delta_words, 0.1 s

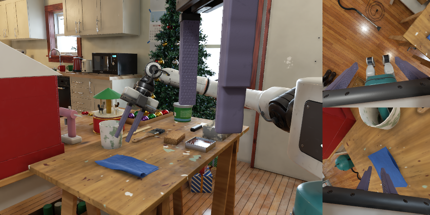R -130 276 815, -39 88 -28, 86 45 22, 31. L 53 57 288, 0 100 0, -18 0 98, 128. Camera 375, 0 20 98, 100 -2 0

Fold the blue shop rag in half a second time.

R left 10 up 1 tipaway 1 cw 13 tipright 7 open 5 L right 0
